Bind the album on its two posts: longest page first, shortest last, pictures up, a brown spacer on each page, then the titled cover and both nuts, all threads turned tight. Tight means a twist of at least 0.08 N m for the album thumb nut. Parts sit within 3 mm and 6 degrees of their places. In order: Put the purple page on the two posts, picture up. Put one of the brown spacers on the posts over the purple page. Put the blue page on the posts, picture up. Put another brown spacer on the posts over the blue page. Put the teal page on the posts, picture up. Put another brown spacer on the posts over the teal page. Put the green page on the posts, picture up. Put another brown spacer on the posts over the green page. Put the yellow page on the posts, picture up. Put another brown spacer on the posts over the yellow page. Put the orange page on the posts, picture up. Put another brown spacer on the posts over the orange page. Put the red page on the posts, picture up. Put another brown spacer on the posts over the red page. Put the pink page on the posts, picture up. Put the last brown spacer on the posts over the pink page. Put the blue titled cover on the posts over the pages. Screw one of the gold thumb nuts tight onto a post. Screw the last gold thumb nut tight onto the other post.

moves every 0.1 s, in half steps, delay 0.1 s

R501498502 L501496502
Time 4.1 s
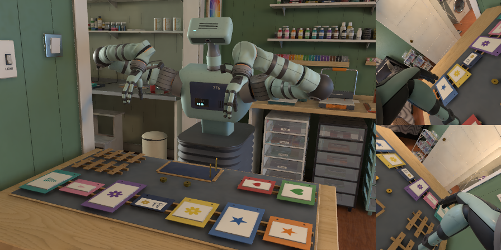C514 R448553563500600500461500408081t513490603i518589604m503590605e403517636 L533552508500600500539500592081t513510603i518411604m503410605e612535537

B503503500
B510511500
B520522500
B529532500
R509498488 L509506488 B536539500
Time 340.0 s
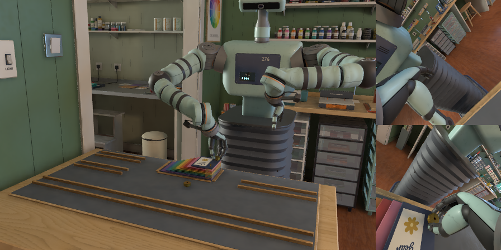C514 R526602545500600500584500555017t512524604i520554605m505554604e468541588 L578570538497600504462502408081t513525594i518396595m503396596e639520516

Ri499490497
hold
Rt503514496i499493498m500496498
Rt501505499i499498499m500499499
Rt500499500i499501500m500501500
Rt500499500i499501500m500501500
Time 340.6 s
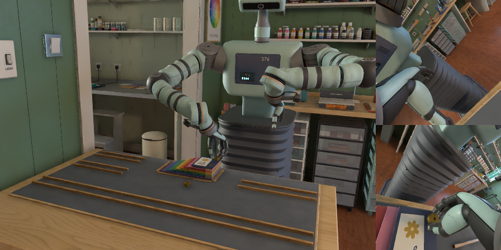C514 R527602545500600500586500552019t512523605i520555605m505554604e468541589 L578570538497600504462502408081t513525594i518396595m503396596e639520516

Rt500499500i500502500m500502500
Rt500499500i500503500m500503500
Rt500497500i500504500m500504500
Rm500502500
Ri500502500m500501500
Rt501499500m500501501
hold
Rm501501501
Rm501501500
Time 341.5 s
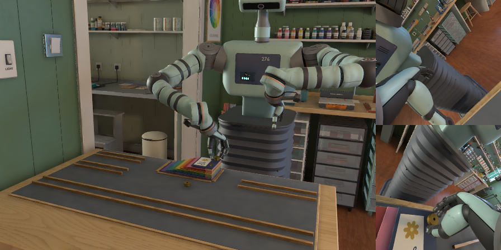C514 R527602545500600500586500552029t512519605i520560605m505559605e468541589 L578570538497600504462502408081t513525594i518396595m503396596e639520516

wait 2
R500498503500496500500
R500498503500486500500
R501498502500456500500
R501498502498426501500
R501496502498414501500
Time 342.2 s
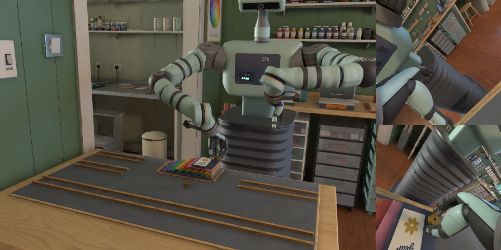C514 R527603546500600499565500576029t512519605i520560605m506560605e473536582 L578570538497600504462502408081t513525594i518396595m503396596e639520516

R500496500501410502500
R501496502501410502500
R501496502500410500500
R501496502500410500500
R500496503498416501500
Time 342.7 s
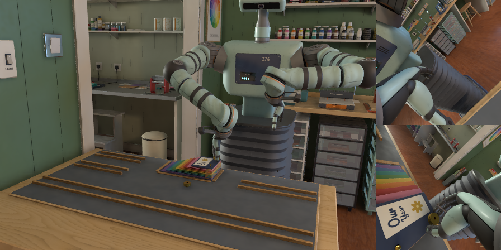C514 R527603545500600500485500599029t512519605i520560605m506560605e489525568 L578570538497600504462502408081t513525594i518396595m503396596e639520516

R500496503498448501500
R500496503501482502500
hold
R500498503500500500500
R500498503t500503500i500497500m500497500
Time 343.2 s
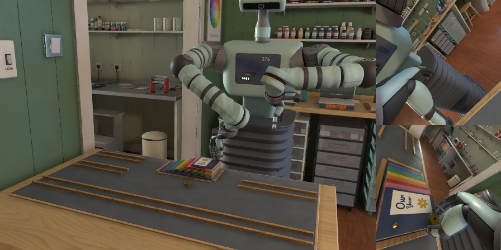C514 R527602545499600500462500593029t512519605i520560605m506560605e493521566 L578570538497600504462502408081t513525594i518396595m503396596e639520516

Rt500506500i500495500m500495500
R500498503499504498500i500495500
R500498503499510498500t500505500i500494500m500495500
R500496503500518500500t500502499i500498499m500498499
R500498503500546500500t501510497i499495498m499496498
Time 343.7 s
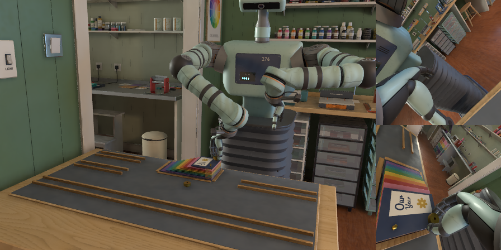C514 R527602546500600500469500595020t512522605i520555606m506556606e492522567 L578570538497600504462502408081t513525594i518396595m503396596e639520516

R501498502500574500500t502517494i499493497m499493496
R500498503500586500500t503519494i499491498m499491497e448546534
R500498503499588498500t503515496i499492498m500493498
R501496504499588498500t504512497i498494499m500494499
R501496504500588500500t506514496i498493498m500493498
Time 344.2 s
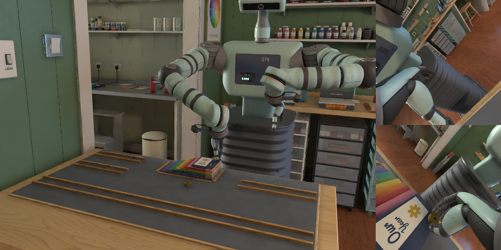C514 R527602545500600499544501590017t509525604i521554605m505555605e478533577 L578570538497600504462502408081t513525594i518396595m503396596e639520516

R502498503500588500500t507517495i498492498m500492497
R501498502499584498500t508518494
R500498503499552498500t509518494i498492497
R498498504500518500500t511517494i498491497m499493497
hold
